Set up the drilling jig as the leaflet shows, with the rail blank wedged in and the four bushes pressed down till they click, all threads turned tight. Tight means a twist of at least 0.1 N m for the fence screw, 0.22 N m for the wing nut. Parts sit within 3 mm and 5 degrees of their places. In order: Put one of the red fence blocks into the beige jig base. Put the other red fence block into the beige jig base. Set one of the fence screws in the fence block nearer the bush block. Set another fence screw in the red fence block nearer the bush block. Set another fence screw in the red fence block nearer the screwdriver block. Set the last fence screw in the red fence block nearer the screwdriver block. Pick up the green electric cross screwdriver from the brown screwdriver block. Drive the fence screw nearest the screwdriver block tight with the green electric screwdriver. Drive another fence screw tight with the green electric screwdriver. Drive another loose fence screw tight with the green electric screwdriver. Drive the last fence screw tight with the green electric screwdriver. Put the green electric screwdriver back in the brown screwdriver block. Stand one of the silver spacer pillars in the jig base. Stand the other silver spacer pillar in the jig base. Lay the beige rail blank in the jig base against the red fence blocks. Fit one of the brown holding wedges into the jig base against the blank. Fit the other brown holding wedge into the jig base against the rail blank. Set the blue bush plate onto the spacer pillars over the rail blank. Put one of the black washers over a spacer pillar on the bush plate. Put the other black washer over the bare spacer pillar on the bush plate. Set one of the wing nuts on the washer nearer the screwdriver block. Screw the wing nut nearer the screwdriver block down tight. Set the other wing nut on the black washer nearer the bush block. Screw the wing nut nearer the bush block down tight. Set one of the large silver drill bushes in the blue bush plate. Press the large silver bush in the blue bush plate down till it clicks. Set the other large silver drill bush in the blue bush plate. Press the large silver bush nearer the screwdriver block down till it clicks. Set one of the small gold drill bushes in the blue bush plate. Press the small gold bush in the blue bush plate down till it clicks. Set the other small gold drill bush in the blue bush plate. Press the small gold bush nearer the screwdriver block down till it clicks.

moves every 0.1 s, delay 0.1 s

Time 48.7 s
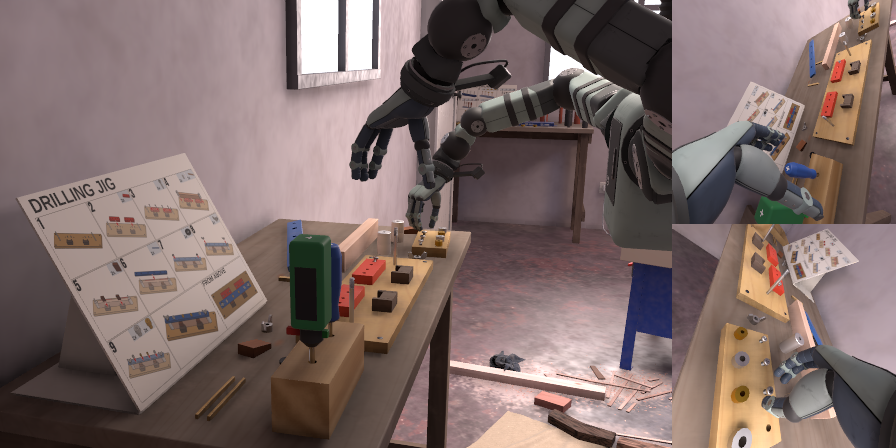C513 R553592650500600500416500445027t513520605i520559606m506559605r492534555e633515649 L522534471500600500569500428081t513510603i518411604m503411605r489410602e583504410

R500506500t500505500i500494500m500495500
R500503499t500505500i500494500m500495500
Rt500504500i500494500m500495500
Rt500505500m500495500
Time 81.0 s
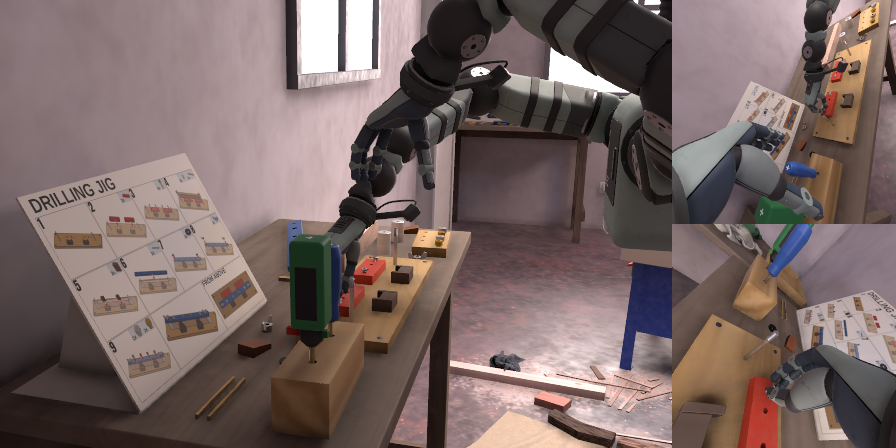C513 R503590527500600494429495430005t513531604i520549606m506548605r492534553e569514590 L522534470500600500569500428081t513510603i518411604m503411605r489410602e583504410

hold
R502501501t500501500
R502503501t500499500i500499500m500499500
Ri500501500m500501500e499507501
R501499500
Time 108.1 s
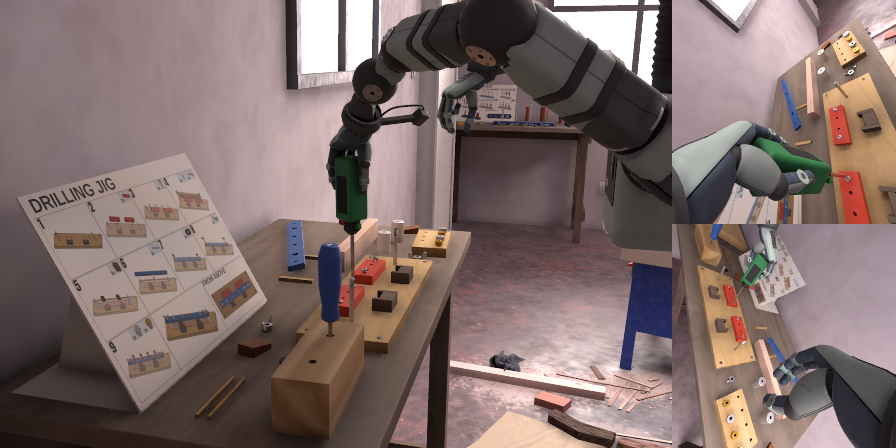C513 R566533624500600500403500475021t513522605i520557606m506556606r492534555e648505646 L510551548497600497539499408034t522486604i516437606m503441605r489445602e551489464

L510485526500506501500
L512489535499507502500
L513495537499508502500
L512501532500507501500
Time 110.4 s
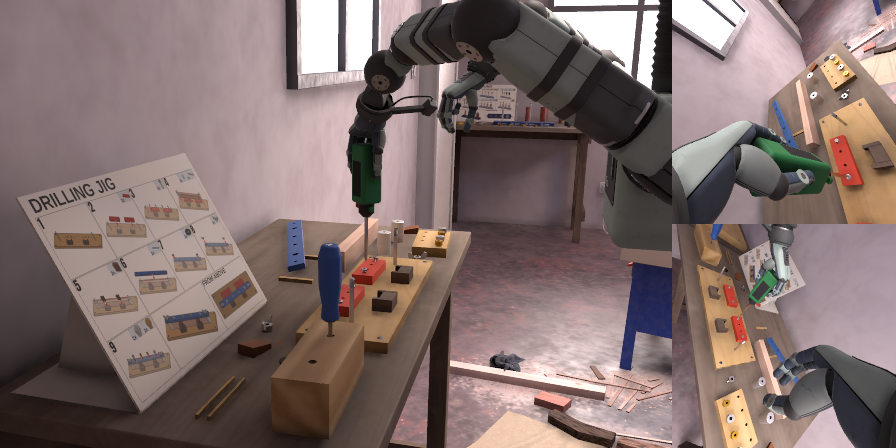C513 R566533624500600500403500475021t513522605i520557606m506556606r492534555e648505646 L517549569494600497524498403034t522486604i516437606m503440605r489445602e551488482

L499504499
L500503499
hold
L501499498
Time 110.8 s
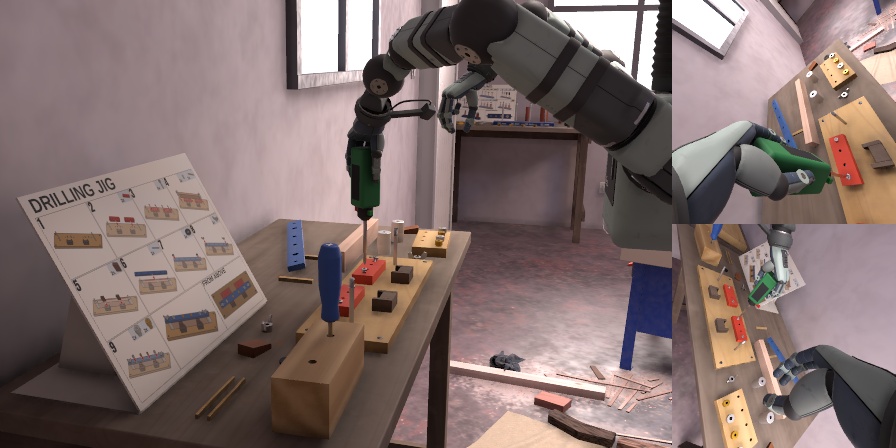C513 R566534624500600500403500475021t513522605i520557606m506556606r492534555e648505646 L517550569494600497524498403034t522486604i516437606m503441605r489445602e551489482

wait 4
L501499499
L501502499500500501500
L501505499
L502506499
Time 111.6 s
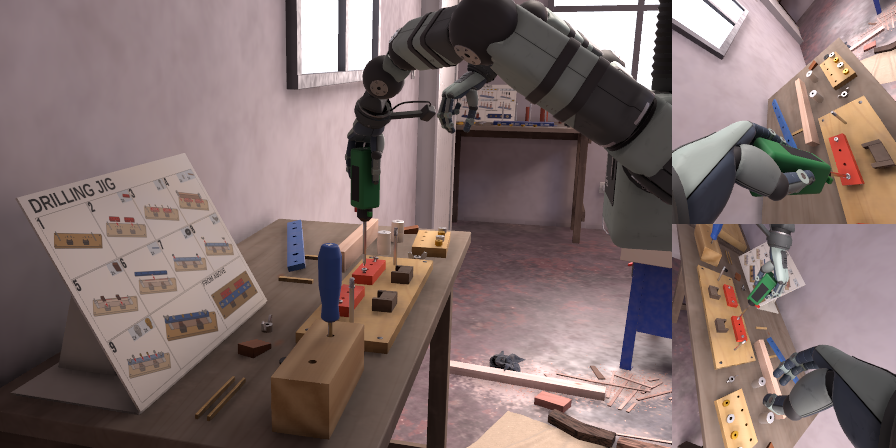C513 R566533624500600500403500475021t513522605i520557606m506556606r492534555e648505646 L517551569494600497524498403034t522486604i516437606m503440605r489445602e550489482

L501505499
L501505499
L501507498
L500507498
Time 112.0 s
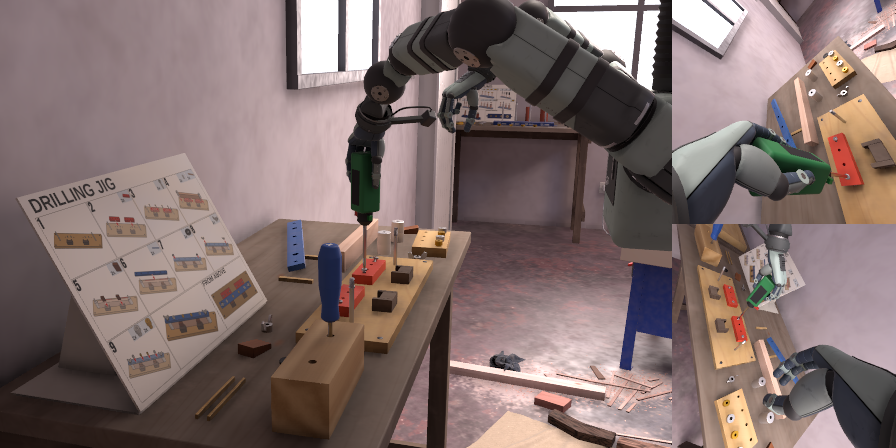C513 R567533624500600500403500475021t513522605i520557606m506556606r492534555e648505646 L517553569493600497524499403034t522486604i516437606m503441605r489445602e550490482

L500508498
L500508498
hold
L500509497
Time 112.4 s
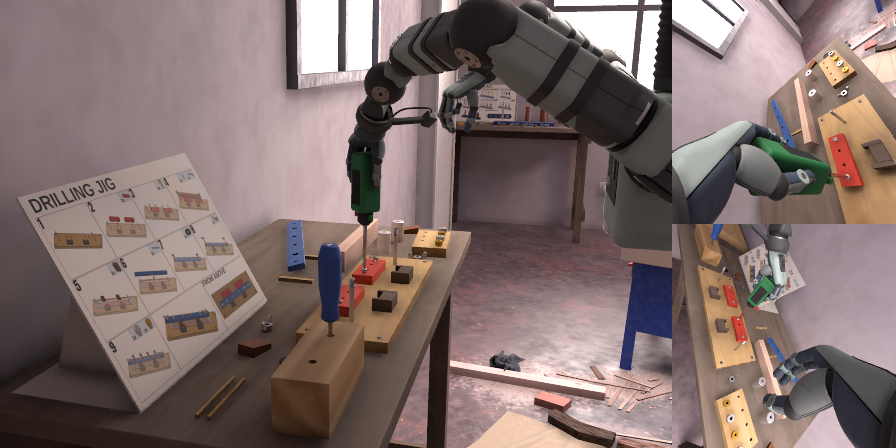C513 R567533624500600500403500475021t513522605i520557606m506556606r492534555e648505646 L517553569493600497524499403034t522486604i516438606m503441605r489445602e550490482

hold
hold
hold
hold
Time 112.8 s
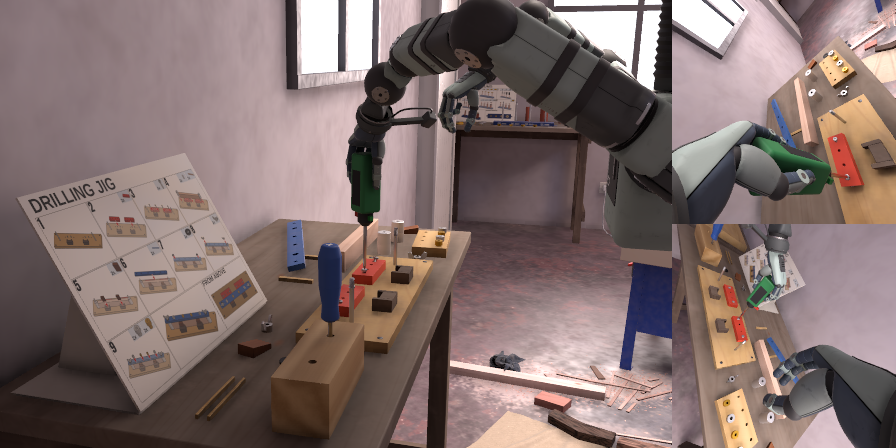C513 R567533624500600500403500475021t513522605i520557606m506556606r492534555e648505646 L517553569493600497524499403034t522486604i516438606m503441605r489445602e550490482

hold
hold
hold
L501509498
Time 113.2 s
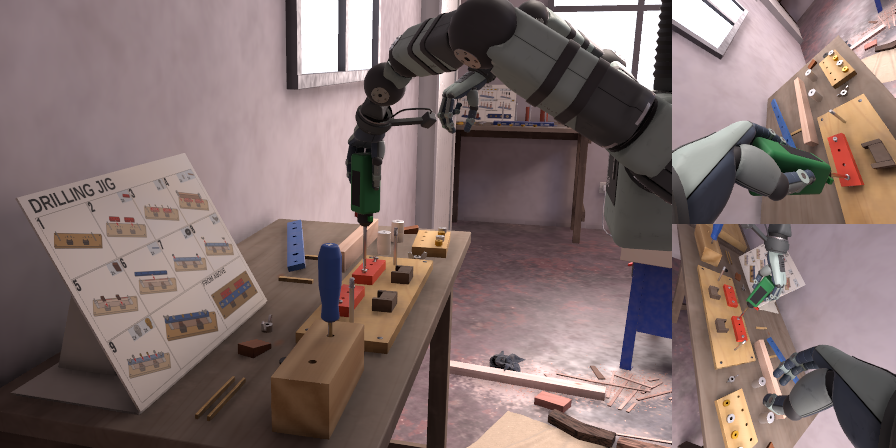C513 R567533624500600500403500475021t513522605i520557606m506556606r492534555e648505646 L517553569493600497524499403034t522486604i516438606m503441605r489445602e550490482

hold
hold
L500508497
hold
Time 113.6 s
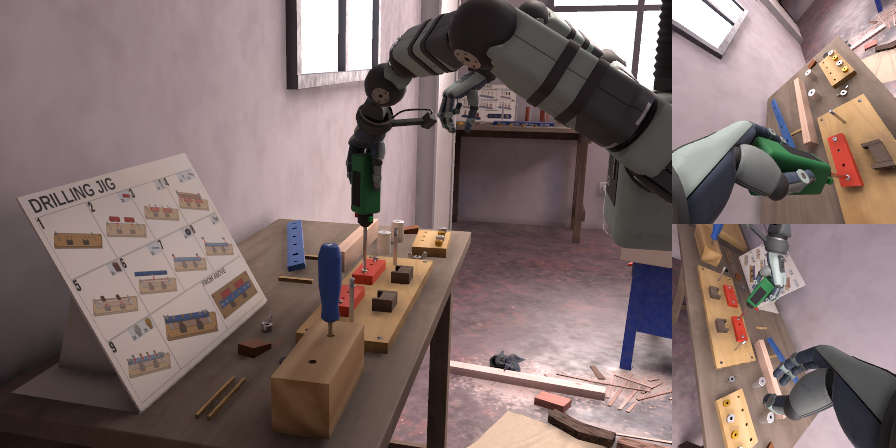C513 R567533624500600500403500475021t513522605i520557606m506556606r492534555e648505646 L517554569493600497524499403034t522486604i516438606m503441605r489445602e550490483

L500508497
hold
L501509497
hold
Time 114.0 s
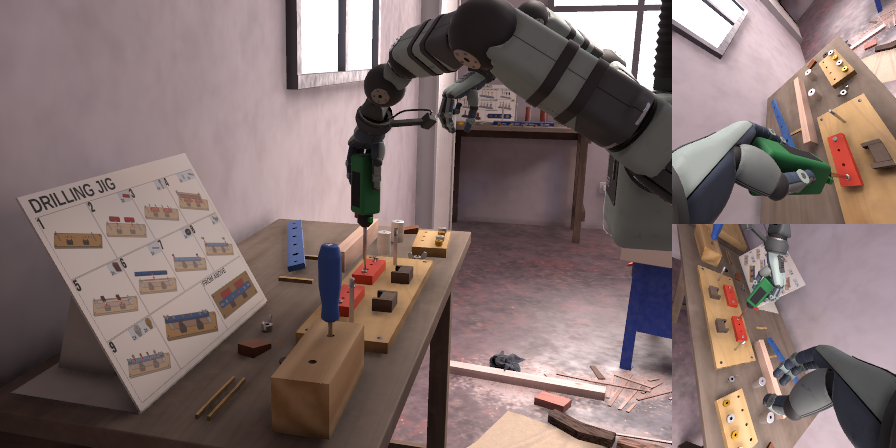C513 R567533624500600500403500475021t513522605i520557606m506556606r492534555e648505646 L517554569493600497524499403034t522486604i516438606m503441605r489445602e550490483

hold
hold
hold
L500509497
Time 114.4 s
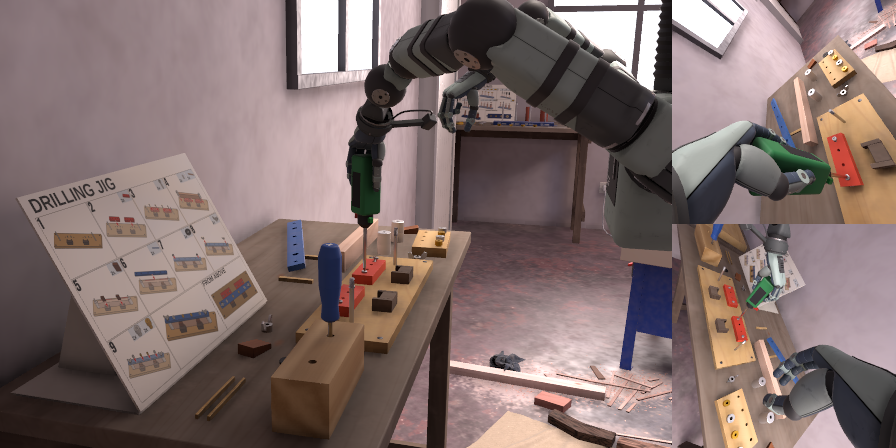C513 R567533624500600500403500475021t513522605i520557606m506556606r492534555e648505646 L517554569493600497524499403034t522486604i516438606m503441605r489445602e550490482

hold
hold
hold
L501508498t493462486i501526492
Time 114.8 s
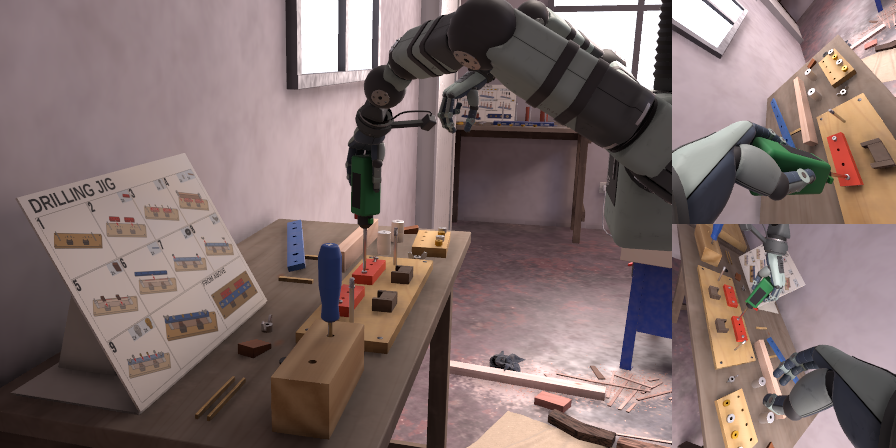C513 R567533624500600500403500475021t513522605i520557606m506556606r492534555e648505646 L517554569493600497524499403033t524485604i516437605m503441605r489446601e549491482

Lt488464486i502527491r500501500
Lm501507498r500498501
L503508499t484465487i503526492r500499501
hold
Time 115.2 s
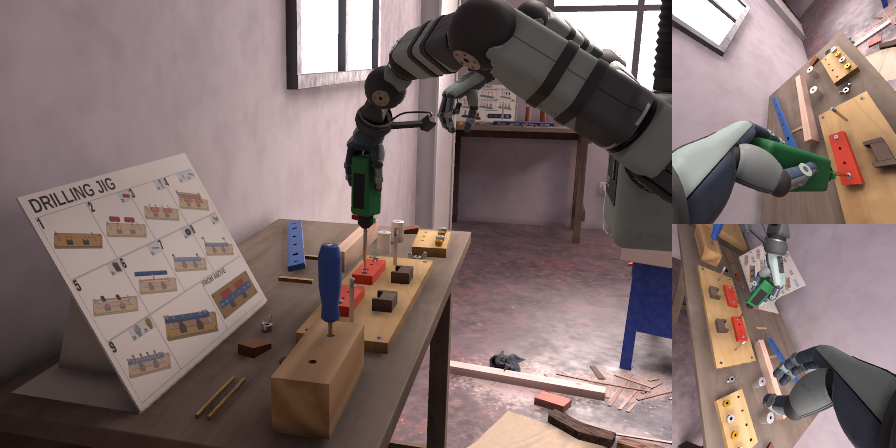C513 R567533624500600500403500475021t513522605i520557606m506556606r492534555e648505646 L516555569492600497526500403031t530483603i514437605m503443604r489448601e549490482

Lt483465487i503527492r500499500
L503507499499500499500
L503504499499495499500t481465487r500498500
L502502499499492499500r500501500
L502500499499492499500
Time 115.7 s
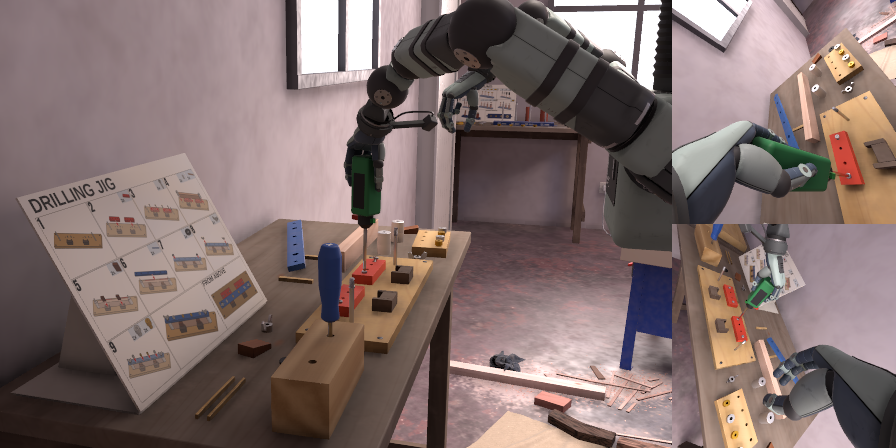C513 R567533624500600500403500475021t513522605i520557606m506556606r492534555e648505646 L516555569492600497529499404031t529483603i515436606m503442605r489447601e550490483

L502497499500494499500t483464486i501528491m501509497r500503499
L501493499r500502499
L501489499500501500500
L501486498
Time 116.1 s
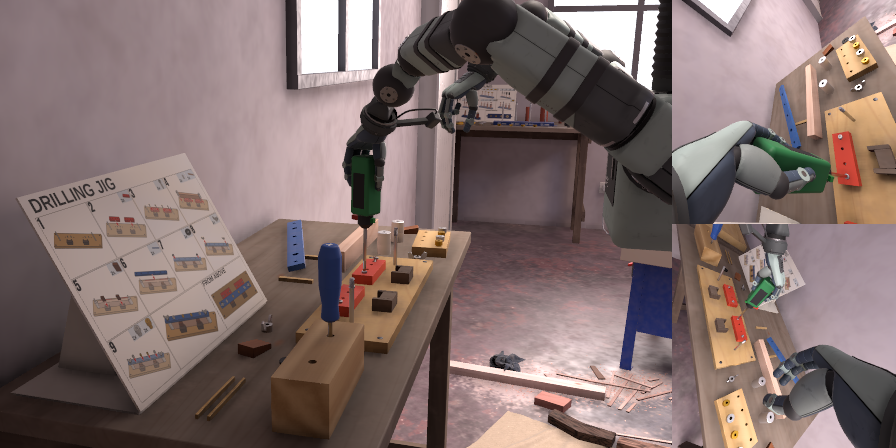C513 R566534625500600500403500475021t513522605i520557606m506556606r492534555e648505646 L517554569495600495541498409033t524484604i516436606m503441605r489446602e551489484

L501484499t494463486i501527492m501510496r501504499
L502485499
hold
Lr500503499
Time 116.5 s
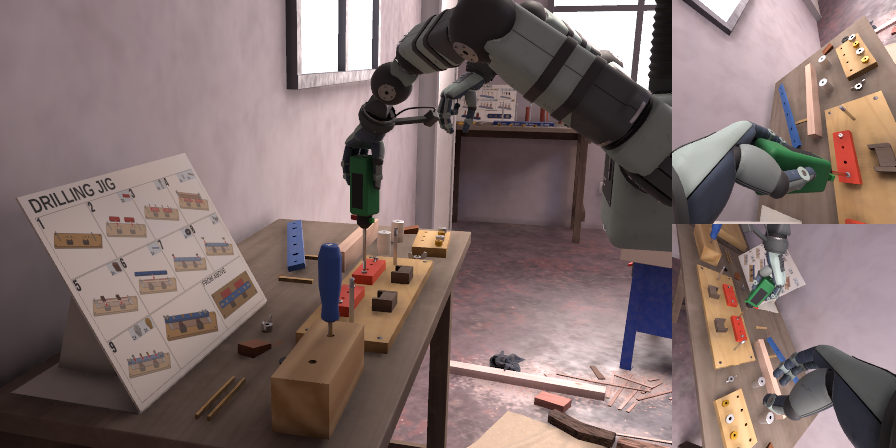C513 R566534625500600500403500475021t513522605i520557606m506556606r492534555e649505646 L516554569494600494541497409033t525484604i515436606m503440606r489446602e552488484

hold
L501500502499502499500
L502494508499504499500
L506490517499506500500
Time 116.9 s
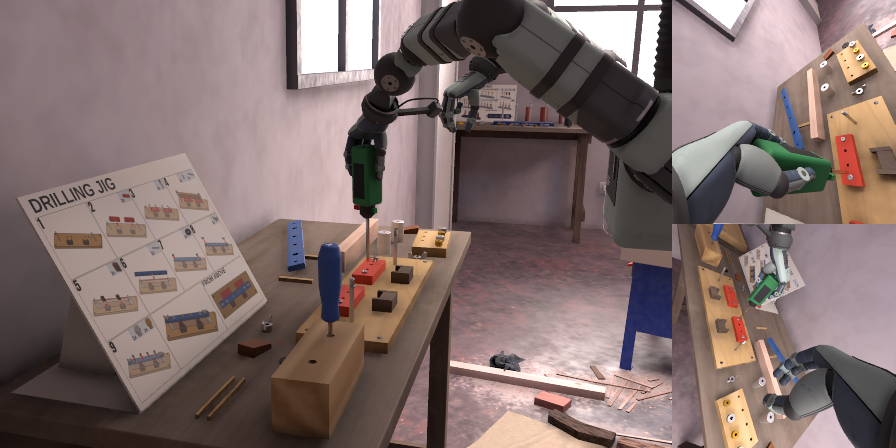C513 R567533624500600500403500475021t513522605i520557606m506556606r492534555e648505646 L517549570494600496539498408033t524484604i515436606m503440606r489445602e552487485

L511490526500507501500
L514495530500508500500
L513500529500508500500
L508505522500506501500
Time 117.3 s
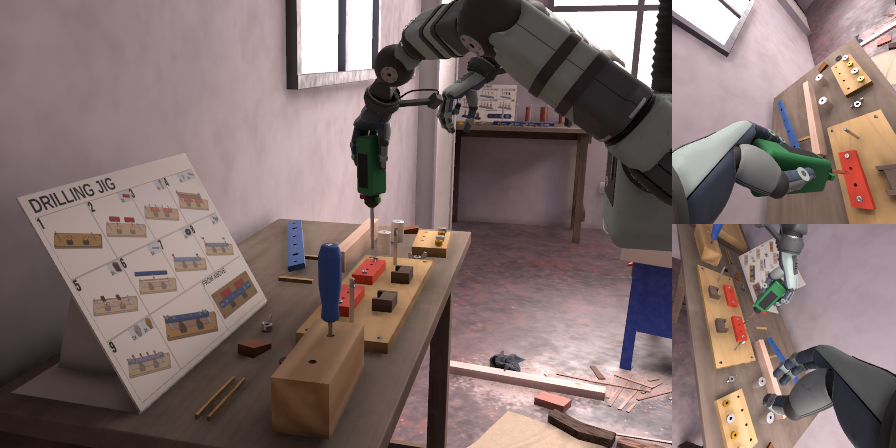C513 R567533624500600500403500475021t513522605i520557606m506556606r492534555e648505646 L521546580493600495529498404033t524484604i515436606m503440606r489445602e555486494

L504509511500504501500
L503508503500502500500
hold
hold
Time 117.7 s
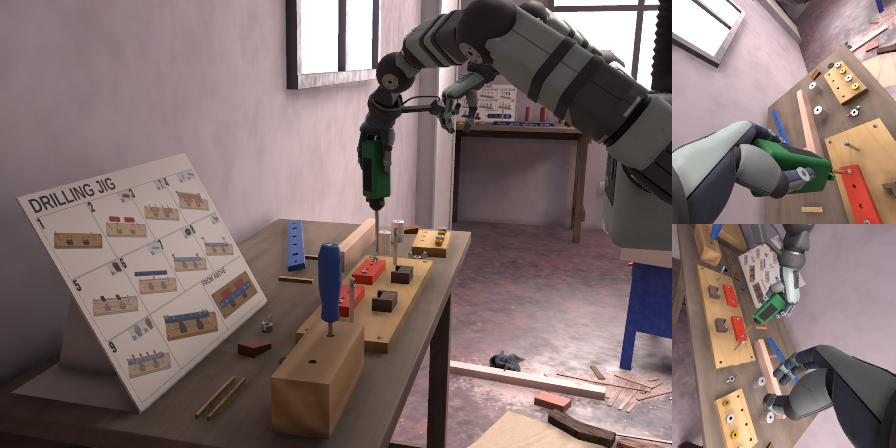C513 R566534625500600500403500475021t513522605i520557606m506556606r492534555e648505646 L523550587493600496523497403033t524484604i515436606m503440606r489445602e556489500

hold
hold
hold
hold
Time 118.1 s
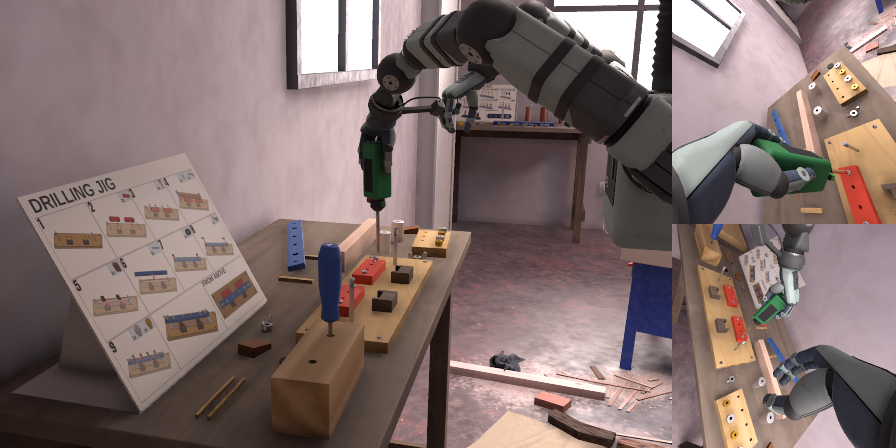C513 R566533624500600500403500475021t513522605i520557606m506556606r492534555e648505646 L523550587493600496523498403033t524484604i515436606m503440606r489445602e556489500

hold
L500499499500500502500t495463485r501505498
L499500500500500503500
hold
hold
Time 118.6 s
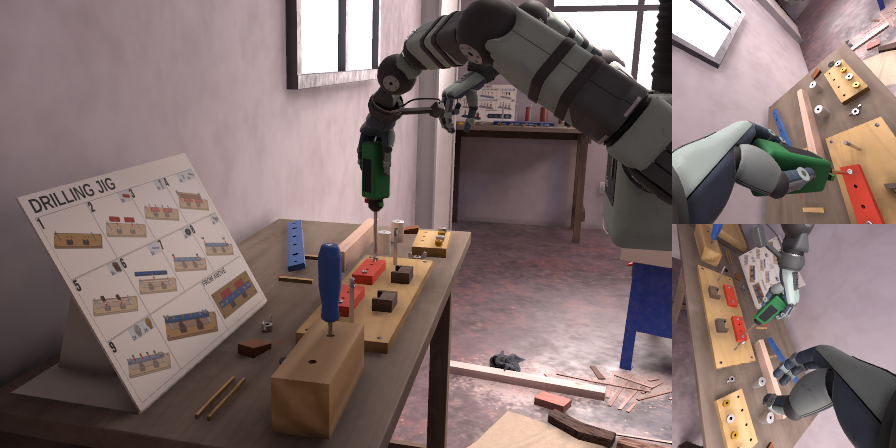C513 R566533624500600500403500475021t513522605i520557606m506556606r492534555e648505646 L522550588490599496523498403033t524484604i515436606m503440606r489445602e556489500

L501498499
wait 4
L501499498
hold
L501501498
